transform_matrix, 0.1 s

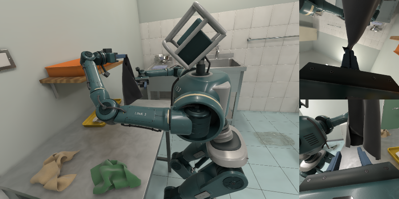R 399 -193 1007, -24 96 -17, 97 25 1, 50. L 448 -107 1233, -42 -90 -9, 91 -42 0, 2. Base. Camera 64 645 1330, 29 -86 -42, -96 -27 -10
right matrix: -0.054 0.969 -0.242 0.399 0.161 0.248 0.955 -0.193 0.985 0.013 -0.169 1.007; gripper: 0.050
left matrix: 0.039 0.906 -0.421 0.448 0.082 -0.422 -0.903 -0.107 -0.996 0.001 -0.090 1.233; gripper: 0.002
base: 0.000 0.000 0.000

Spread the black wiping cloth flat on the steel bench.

right matrix: -0.054 0.969 -0.242 0.398 0.161 0.248 0.955 -0.191 0.985 0.013 -0.169 1.007
left matrix: 0.038 0.906 -0.421 0.447 0.082 -0.423 -0.902 -0.107 -0.996 0.000 -0.090 1.233; gripper: 0.001
